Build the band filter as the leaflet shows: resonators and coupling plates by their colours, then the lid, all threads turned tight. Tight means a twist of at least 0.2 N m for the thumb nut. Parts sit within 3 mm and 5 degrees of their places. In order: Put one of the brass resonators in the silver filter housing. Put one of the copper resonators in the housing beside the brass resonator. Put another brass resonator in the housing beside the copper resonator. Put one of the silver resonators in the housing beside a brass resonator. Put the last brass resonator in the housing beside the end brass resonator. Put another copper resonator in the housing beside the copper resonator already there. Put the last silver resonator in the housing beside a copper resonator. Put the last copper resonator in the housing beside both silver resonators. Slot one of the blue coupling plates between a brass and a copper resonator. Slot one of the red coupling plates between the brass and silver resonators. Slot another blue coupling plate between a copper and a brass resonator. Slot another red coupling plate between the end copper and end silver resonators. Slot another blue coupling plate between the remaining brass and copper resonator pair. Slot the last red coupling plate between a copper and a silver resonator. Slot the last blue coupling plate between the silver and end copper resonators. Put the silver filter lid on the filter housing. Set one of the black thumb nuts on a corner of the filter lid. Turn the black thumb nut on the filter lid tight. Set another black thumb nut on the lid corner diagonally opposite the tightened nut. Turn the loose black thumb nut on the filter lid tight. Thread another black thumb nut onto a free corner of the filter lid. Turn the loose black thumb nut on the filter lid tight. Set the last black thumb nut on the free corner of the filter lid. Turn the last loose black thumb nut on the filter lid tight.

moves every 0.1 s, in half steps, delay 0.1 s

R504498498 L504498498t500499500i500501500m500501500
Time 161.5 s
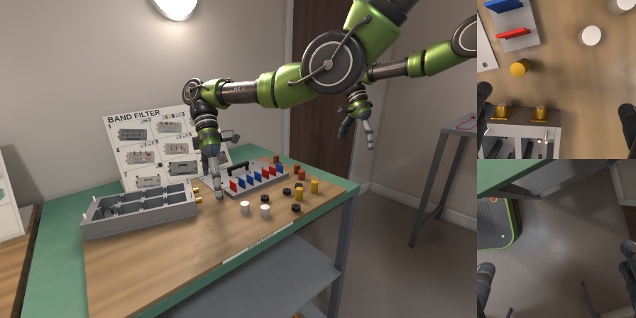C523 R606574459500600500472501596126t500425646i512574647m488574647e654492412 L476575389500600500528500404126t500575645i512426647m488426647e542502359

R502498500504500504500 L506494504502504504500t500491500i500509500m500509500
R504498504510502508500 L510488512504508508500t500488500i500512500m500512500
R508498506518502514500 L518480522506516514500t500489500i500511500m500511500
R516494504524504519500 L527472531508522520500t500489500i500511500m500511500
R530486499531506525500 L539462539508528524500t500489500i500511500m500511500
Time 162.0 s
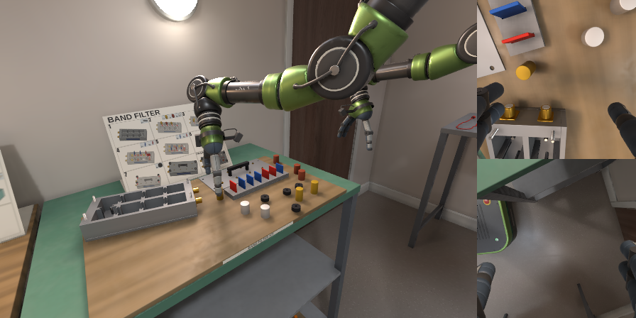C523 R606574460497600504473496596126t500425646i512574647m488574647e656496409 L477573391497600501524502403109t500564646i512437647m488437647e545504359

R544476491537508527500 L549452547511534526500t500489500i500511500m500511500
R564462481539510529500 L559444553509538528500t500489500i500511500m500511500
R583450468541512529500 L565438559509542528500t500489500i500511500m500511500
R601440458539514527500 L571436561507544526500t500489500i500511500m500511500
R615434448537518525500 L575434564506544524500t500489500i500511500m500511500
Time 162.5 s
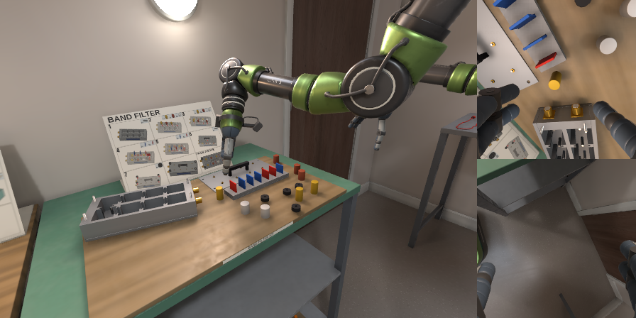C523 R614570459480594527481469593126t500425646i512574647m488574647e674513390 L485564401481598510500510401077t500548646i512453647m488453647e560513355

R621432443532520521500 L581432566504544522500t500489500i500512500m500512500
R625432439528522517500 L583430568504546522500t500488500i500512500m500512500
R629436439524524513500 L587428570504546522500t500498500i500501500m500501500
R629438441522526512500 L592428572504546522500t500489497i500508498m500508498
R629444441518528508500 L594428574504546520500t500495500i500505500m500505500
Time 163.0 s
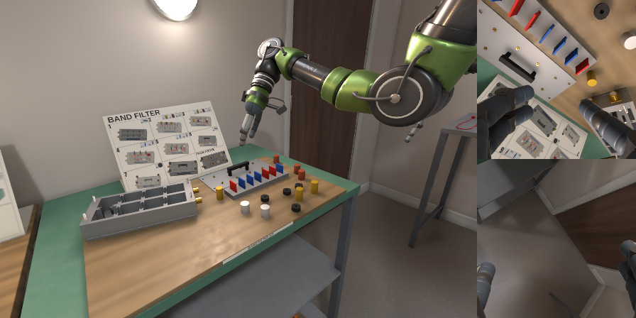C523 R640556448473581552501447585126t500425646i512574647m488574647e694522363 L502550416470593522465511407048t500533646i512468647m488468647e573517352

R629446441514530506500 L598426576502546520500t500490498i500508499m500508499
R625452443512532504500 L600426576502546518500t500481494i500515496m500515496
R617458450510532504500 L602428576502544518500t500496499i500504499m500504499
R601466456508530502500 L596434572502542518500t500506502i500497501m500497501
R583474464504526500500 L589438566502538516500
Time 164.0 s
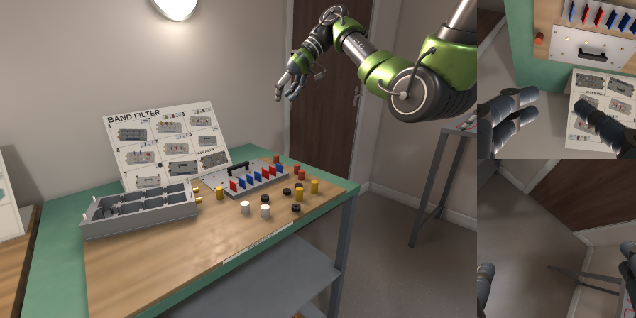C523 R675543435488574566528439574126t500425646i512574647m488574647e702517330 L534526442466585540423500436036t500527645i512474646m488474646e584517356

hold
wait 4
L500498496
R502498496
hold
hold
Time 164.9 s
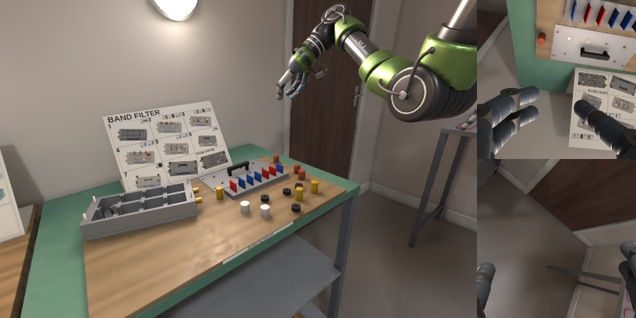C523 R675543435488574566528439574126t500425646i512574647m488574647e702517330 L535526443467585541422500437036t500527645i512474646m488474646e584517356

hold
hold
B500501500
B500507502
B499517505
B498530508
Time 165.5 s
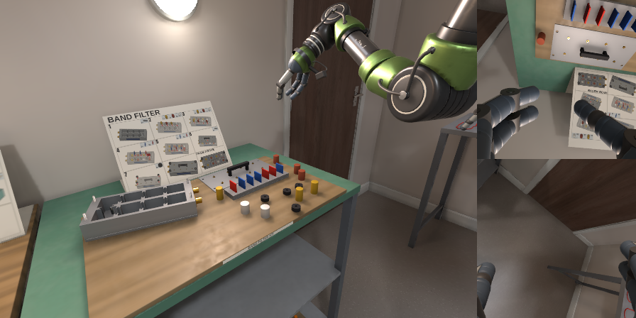C523 R674543434488574566528439574126t500425646i512574647m488574647e701517329 L535525443466585541423500437036t500527645i512474646m488474646e583517356

B497540510
B496549513
B495556515
B495560516
R502500498 B495561516
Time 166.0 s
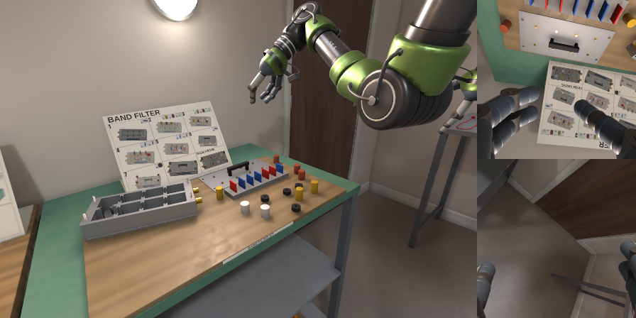C523 R648543427485574566525439575126t500425646i512574647m488574647e681517323 L509526430465585539425500434036t500527645i512474646m488474646e561517345

B495560515
B496557515
B496551514
B497544512
B498534509
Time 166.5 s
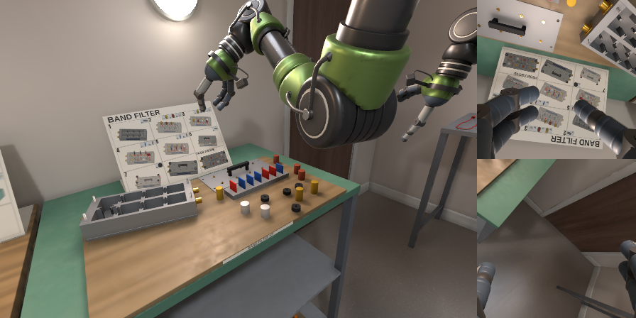C523 R616543416482574565521439576126t500425646i512574647m488574647e652517314 L477526412463585538429500430036t500527645i512474646m488474646e532517329

B499523506
B499511503
hold
hold
hold
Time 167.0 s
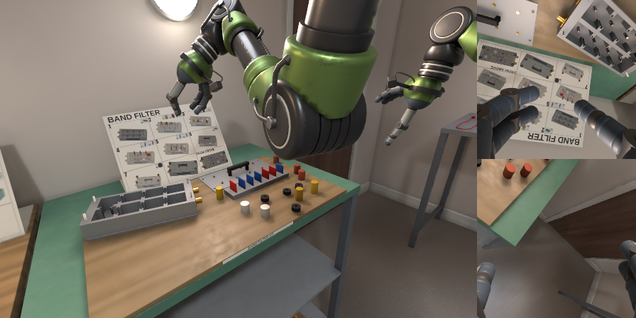C523 R601543411480574564519438576126t500425646i512574647m488574647e641517310 L461526402462585537430500428036t500527645i512474646m488474646e522517323

hold
hold
hold
hold
hold
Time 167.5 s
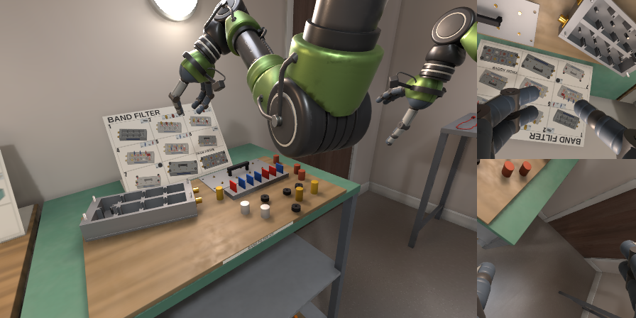C523 R602543411480574564519439576126t500425646i512574647m488574647e642517310 L462526403462585537430500428036t500527645i512474646m488474646e522517323

hold
hold
R502506498e500508502 L502504498e500506500
R500520498e500522502 L500520498e500522500
R500538498e500538500 L500540496e500538500
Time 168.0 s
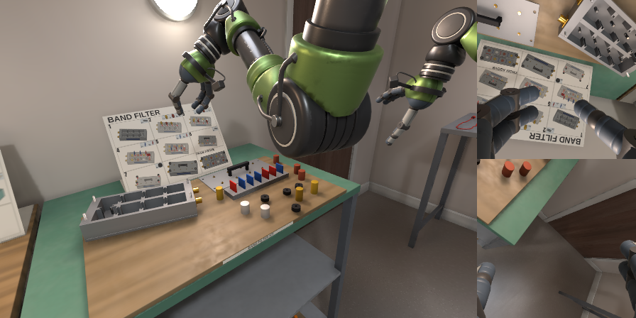C523 R602543411480574564520439577126t500425646i512574647m488574647e642517310 L463526403462585537430500428036t500527645i512474646m488474646e522517323

R500554498e500550500 L500554498e500550498
R500560498e500554500 L500558498e500556498
R502554498e500556502 L502552498e500556502
R502538498e500546502 L502538498e498544504
hold
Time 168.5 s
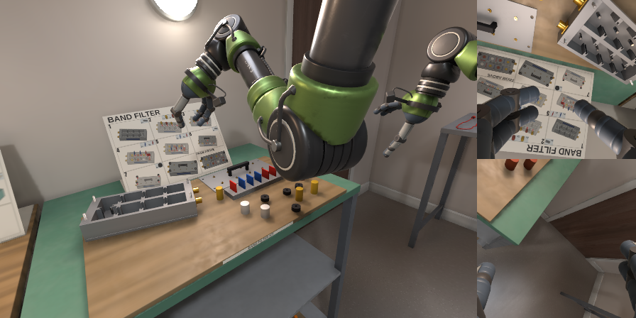C523 R602553411480574564520439576126t500425646i512574647m488574647e642526310 L462535403462585537430500428036t500527645i512474646m488474646e522526322

hold
hold
hold
L508502498498506498500
L518504500496514496500t500495499i500503500m500503500
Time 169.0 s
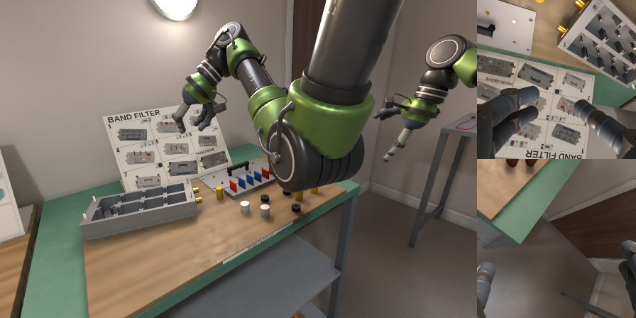C523 R602555411480574564520439576126t500425646i512574647m488574647e642529310 L463538403462585537430500428036t500527645i512474646m488474646e522530323

L528506501494522494500t500498500i500502500m500502500
L536510503492530494500t500493498i500505499m500505499
L540514503490536492500t500501500i500500501m500500501
L540520503488542492500i500499500m500499500
L536526503486544490500t500503501
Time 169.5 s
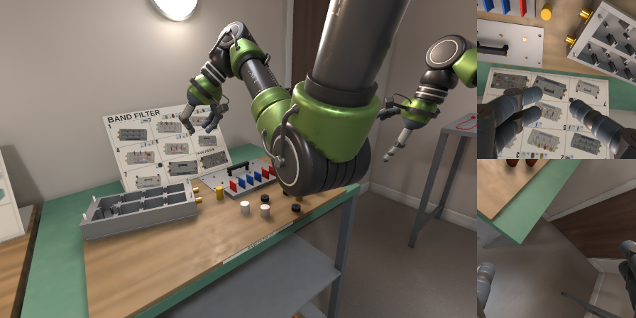C523 R602555411480574564520439577126t500425646i512574647m488574647e642529310 L469540404472588538419499441029t500523644i512477646m488477646e523530321

L530532503486546492500
L522538502484548492500
L516542500484548492500
L512542500484548494500
L510542500484546496500
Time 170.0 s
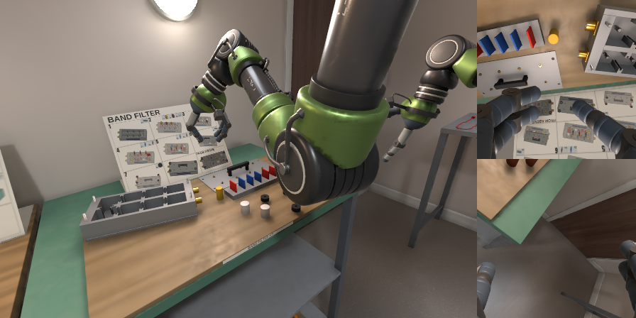C523 R602555411480574564520439577126t500425646i512574647m488574647e642529310 L474546405487593535406499467033t500525645i512475646m488475646e523531317

L508544500484546496500
L506544500484546498500
L506544500484548498500
L506544500484548500500
L504544502482548502500
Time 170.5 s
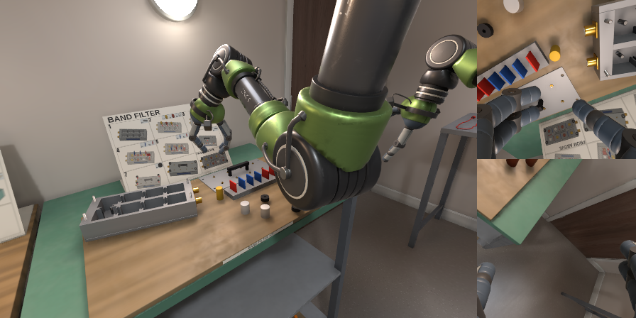C523 R602555411480574564520439576126t500425646i512574647m488574647e642529310 L476556405501597524400500502033t500525645i512475646m488475646e523532316

L504546502482546504500
L502546502484546504500
L504546500484546504500
L504548500484546506500
L504548500484546506500
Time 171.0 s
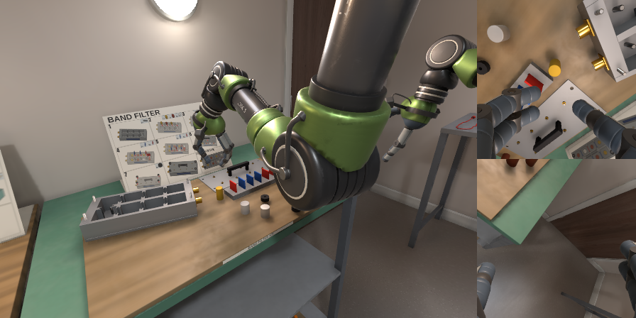C523 R602555411480574564520439577126t500425646i512574647m488574647e642529310 L476566405504599511406500534033t500525645i512475646m488475646e523532315

L502548500486544508500
L502544500488540508500
L502540498492532506500
L502532498494526506500
L502522498496516504500
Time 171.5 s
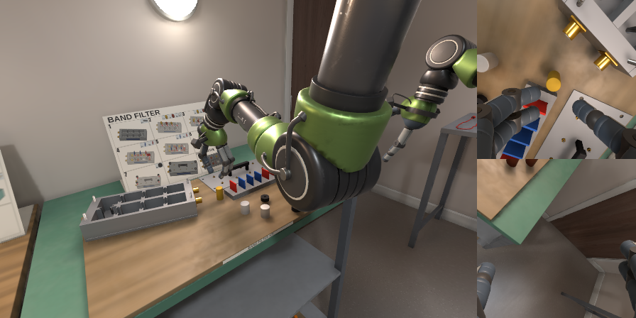C523 R602555411480574564520439577126t500425646i512574647m488574647e642529310 L477575405501600501419500559033t500525645i512475646m488475646e523532315

hold
hold
hold
hold
L500518494
L500536490
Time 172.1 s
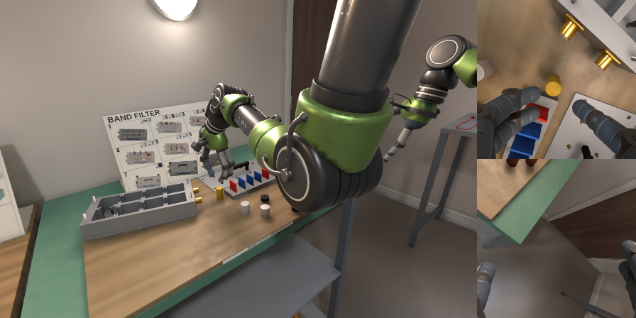C523 R602555411480574564520439577126t500425646i512574647m488574647e642529310 L477577405500600500422500563033t500525645i512475646m488475646e523532315

L502548488
L502544492
L502536496
L500528498
L500520498
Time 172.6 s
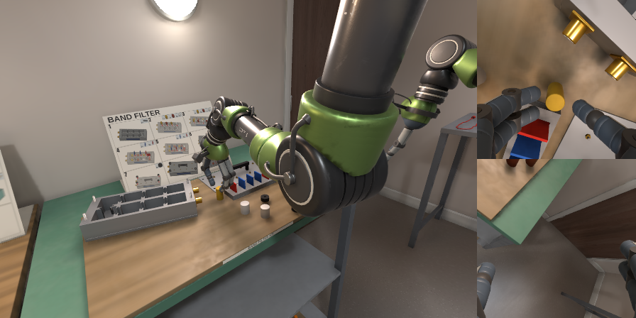C523 R602555411480574564520439576126t500425646i512574647m488574647e642529310 L477585404500600500422500563033t500525645i512475646m488475646e524532313

hold
hold
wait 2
Lt500496500i500503500m500503500
Li500504500m500504500
Lt500496500i500504500m500504500
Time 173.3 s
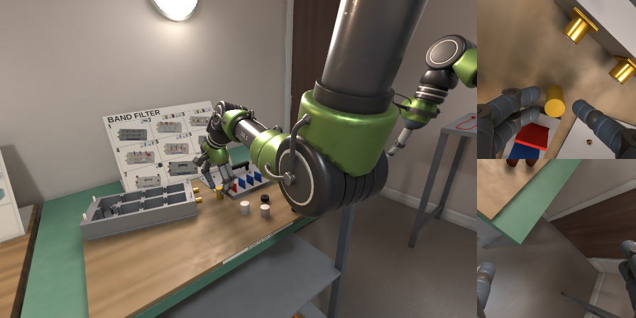C523 R602555411480574564520439576126t500425646i512574647m488574647e642529310 L477587404500600500422500563032t500525645i512476646m488476646e524532313

Lt500496500i500504500m500504500
Lt500496500i500504500m500504500
Lt500496500i500504500m500504500
Lt500496500i500504500m500504500
Lt500496500i500504500m500504500
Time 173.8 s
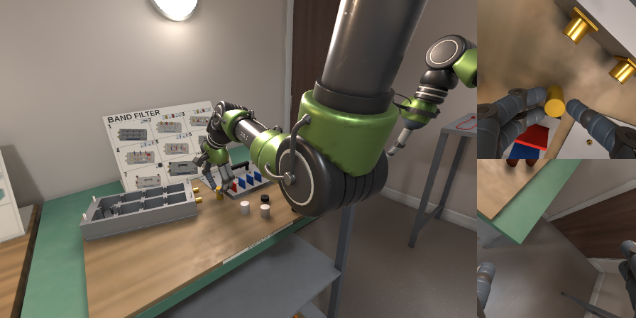C523 R602555411480574564520439576126t500425646i512574647m488574647e642529310 L477587404500600500422500563020t500518645i512482646m488482646e524532313

Lt500501500i500504500m500504500
Lt500501500i500504500m500499500
Li500504500m500499500
Li500505500
Lt500497499i500501499m500503499
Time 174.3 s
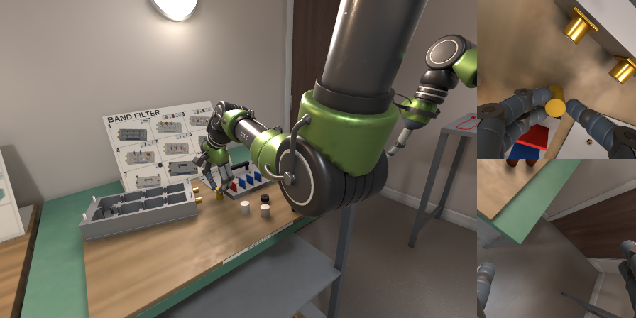C523 R602555411480574564520439576126t500425646i512574647m488574647e642529310 L477587404500600500422500563016t500518646i512486646m488483647e524532313

Lt500493498i500503499m500506499
L502496498t500494498i500501499m500505499
L502480498i500503499
L500460498t500494498i500504498m500505498
L498436496500498498500i500505498m500506498
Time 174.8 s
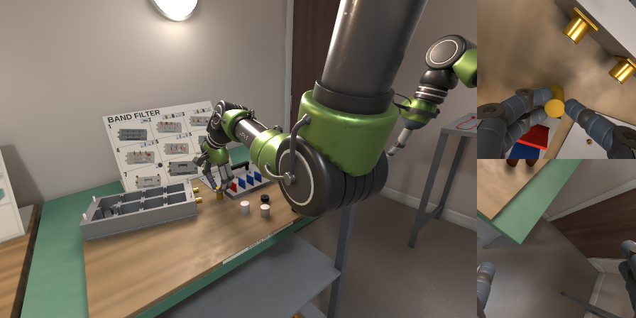C523 R602555411480574564520439577126t500425646i512574647m488574647e642529310 L477587404500600500422500563014t500516645i512487647m488484647e524532313

L492416494t500494498
L480400486500496500500t500493497i500505498m500507497
L464394477500494500500t500492497i500506498m500508497
L437406463500494500500t500491497m500509497
L417428450500494500500
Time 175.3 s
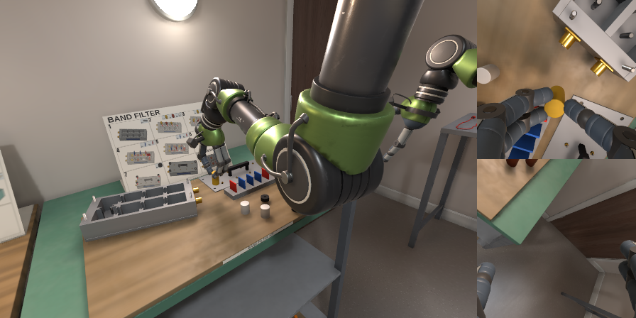C523 R602555411480574564520439576126t500425646i512574647m488574647e642529310 L475573403500600500421500562013t500516645i512488646m488485646e523532314

L401460440500494500500
L395488436498494500500
L403516442498494500500
L421536452500494500500
L445548465
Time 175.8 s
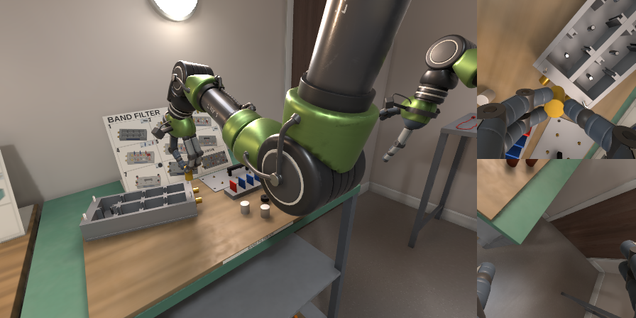C523 R602555411480574564520439577126t500425646i512574647m488574647e642529310 L458563393501600500419500558012t500515645i512488646m488484647e518531314

L468550477
L486538488500498502500
hold
hold
hold
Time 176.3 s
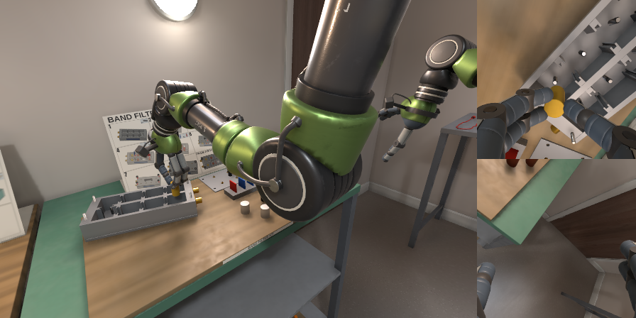C523 R602555411480574564519439576126t500425646i512574647m488574647e642529310 L448572387501600500417500556012t500515645i512488646m488484647e517532312

hold
L502518494496500496500
L502534492494500494500
L502536492
L500524494498500496500
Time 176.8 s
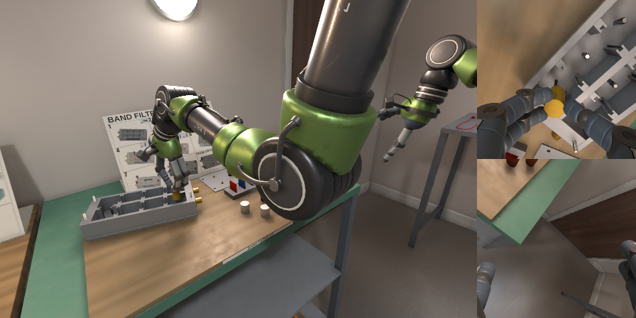C523 R602555411480574564519439576126t500425646i512574647m488574647e642529310 L448576387502600498417503556012t500515645i512488646m488484647e517532312

L500518496
L502518498
L502520498
L502520498
hold
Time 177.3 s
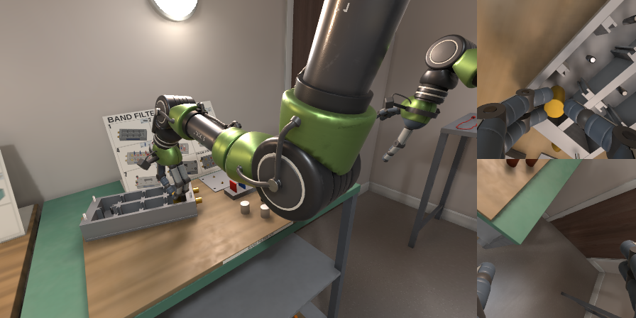C523 R602555411480574564519439576126t500425646i512574647m488574647e642529310 L448580386504600498417504556012t500515645i512488646m488484647e517532312

hold
hold
L502500498t500492497m500510496
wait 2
Lt500496499i500503499m500505498
Lt500499500i500499500m500500501
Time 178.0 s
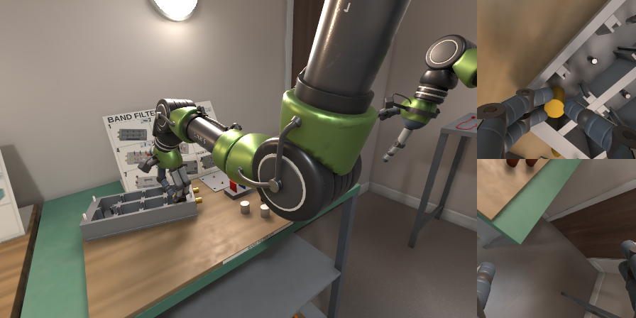C523 R602555411480574564519439576126t500425646i512574647m488574647e642529310 L448582386504600498417504556012t500515645i512488646m488485646e517532312

Lt500501500i500498500m500498500
Lt500503500i500497500m500497500
hold
Li500496500
hold
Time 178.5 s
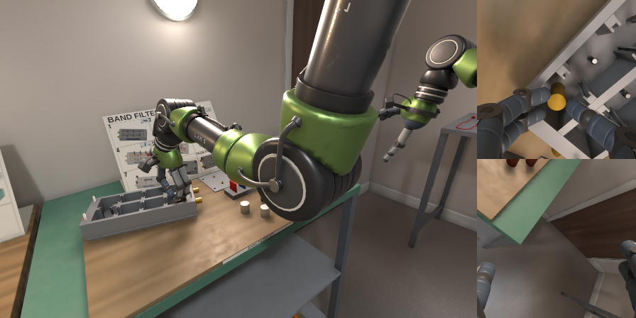C523 R602555411480574564520439576126t500425646i512574647m488574647e642529310 L448582386504600498417504556018t500519645i512485646m488482647e517532312

Lt500501500i500497500
L502488500
L502470498
L512450504
L532440513
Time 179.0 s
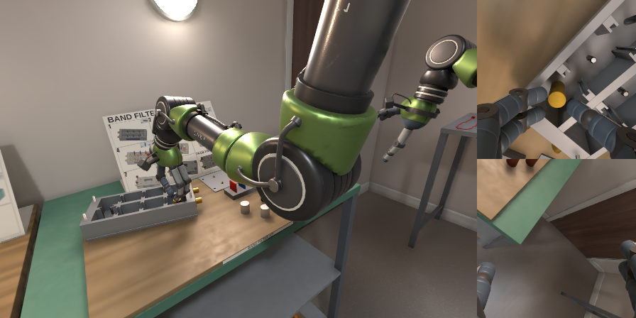C523 R602555411480574564519439576126t500425646i512574647m488574647e642529310 L448580386504600498417504556021t500520645i512482646m488481647e517532312

L563444527i500499500
L595460538
L617476548
L629490551
L631496555502500502500
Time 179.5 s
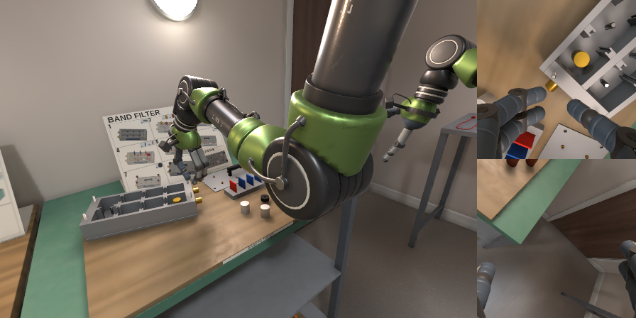C523 R602555411480574564520439576126t500425646i512574647m488574647e642529310 L463571393503600498417504556022t500520645i512481646m488481647e520532313

L633500555
L633500555
L633500555
L633500555
L633502555502500500500
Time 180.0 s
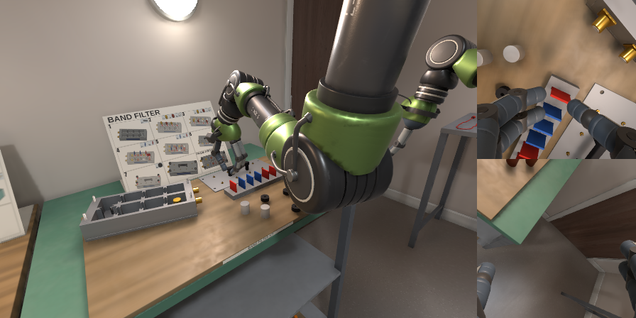C523 R602555411480574564520439576126t500425646i512574647m488574647e642529310 L487571403502600498417503556022t500520645i512481646m488481647e525532314

L633500555
L633500555502500502500
L635500555
L633500555
L633502555
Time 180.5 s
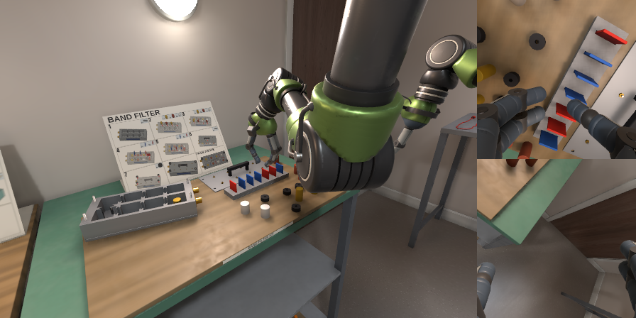C523 R602555411480574564520439576126t500425646i512574647m488574647e642529310 L516572416501600499417501556022t500520645i512481646m488481647e530531321

L631502553
L625506551502500500500
L615512546
L595522538
L569534527
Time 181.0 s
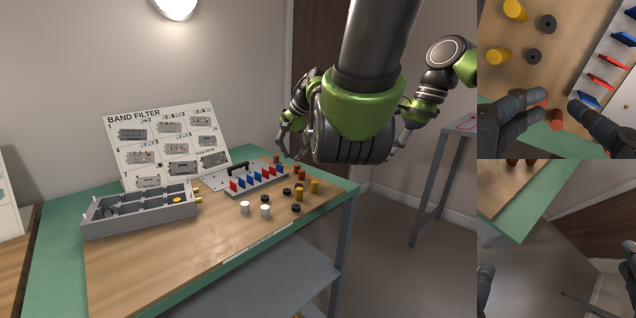C523 R602555411480574564520439577126t500425646i512574647m488574647e642529310 L538573426500600499417500556022t500520645i512481646m488481647e538526332

L542534515
hold
L508510502
hold
hold
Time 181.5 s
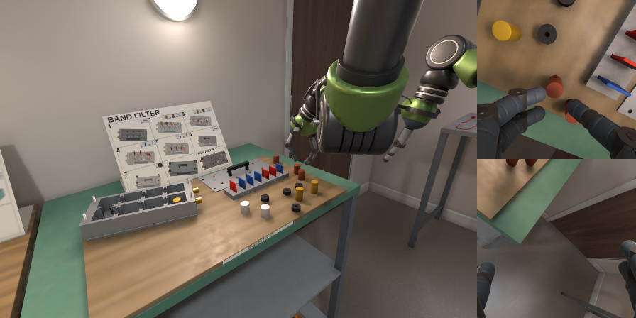C523 R602555411480574564520439577126t500425646i512574647m488574647e642529310 L548578430500600500417500556022t500520645i512481646m488481647e541524337

hold
L500518496t500505500i500496500m500495500
L500538494502500502500t500506500i500495500m500494500
L500548494
L500546494
L500536496
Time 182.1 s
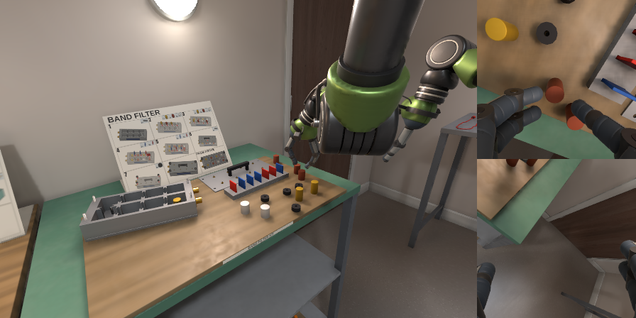C523 R602555411480574564520439577126t500425646i512574647m488574647e642529310 L548583430500600500417500556031t500525645i512477646m488476647e541524336

L500530496500500500500
L500518498
hold
hold
hold
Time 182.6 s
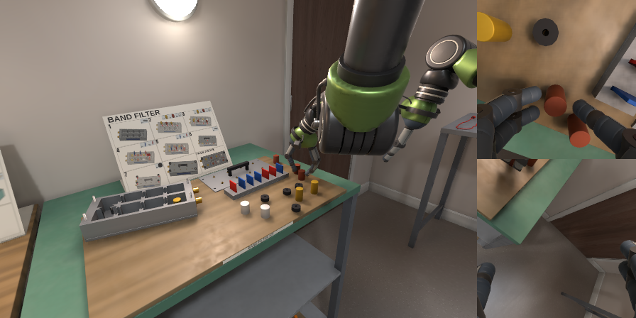C523 R602555411480574564520439577126t500425646i512574647m488574647e642529310 L548589430500600500417500556033t500526645i512476646m488475647e541524336

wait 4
L498498498
hold
hold
Lt500496500i500504500m500505500
hold
Lt500496500i500504500m500505500
Lt500496500i500504500m500506500
Lt500496500i500504500m500505500
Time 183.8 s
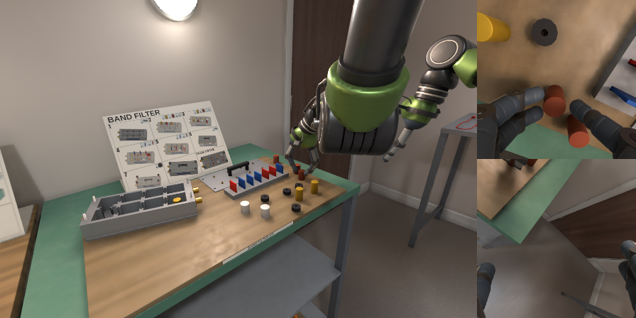C523 R602555411480574564520439577126t500425646i512574647m488574647e642529310 L548589430500600500417500556025t500522645i512479646m488480647e541524336

Lt500496500i500504500m500505500
Lt500496500i500504500m500506499
Lt500501500i500504500m500501499
Lt500501500i500504500
Lt500496499i500501500m500503499
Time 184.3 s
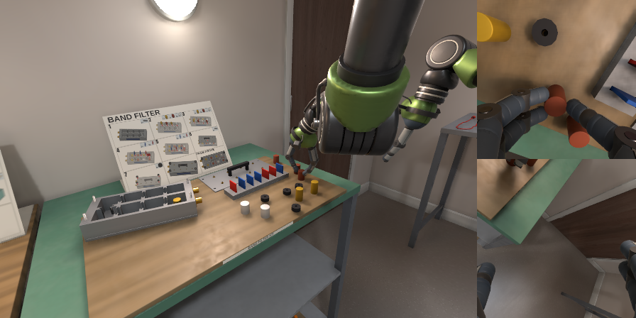C523 R602555411480574564520439577126t500425646i512574647m488574647e642529310 L548589430500600500417500556017t500519646i512484647m488484647e541524336

Lt500491497i500502498m500506498
Lt500490497i500503498m500507498
L500488496t500492497i500504498
L498468496500498500500i500505499
L494440494500496500500m500507498
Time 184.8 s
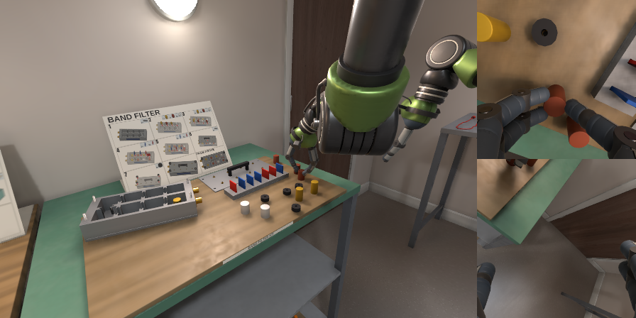C523 R602555411480574564520439577126t500425646i512574647m488574647e642529310 L548588430500600500417500556015t500517645i512484646m488484646e541524336

L484414492500492500500t500494498
L460404481500488500500
L427408468500486500500t500492497i500507497m500509497
L397428454500484500500t500491497m500510497
L377454447500482500500i500508497
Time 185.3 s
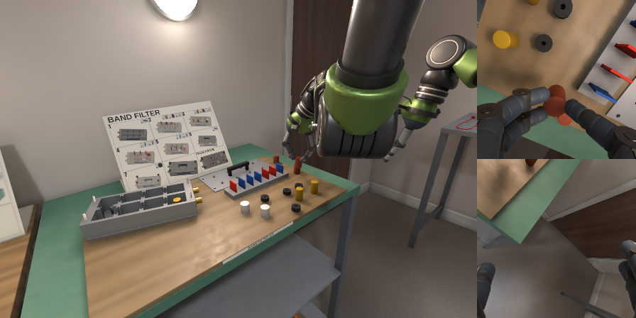C523 R602555411480574564520439577126t500425646i512574647m488574647e642529310 L544575428500600500415499552015t500517645i512484647m488484647e539525334

L365476441500480500500
L359490439500480500500
L359496439500480500500
L359498439498478500500
L359500437498478502500
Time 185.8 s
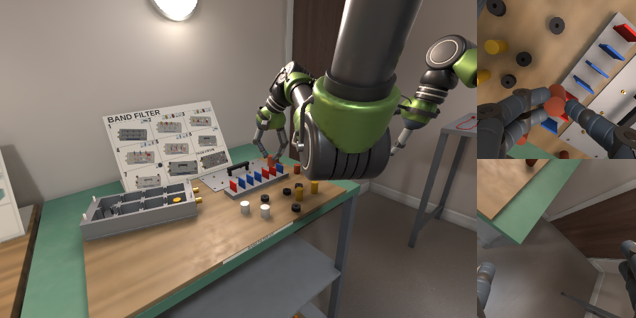C523 R602555411480574564520439577126t500425646i512574647m488574647e642529310 L519568418500600500409500541015t500517645i512485646m488485647e531529325

L359498439500478502500
L359500437500478502500
L359498439500478500500
L359498437500478500500
L359498439500478502500
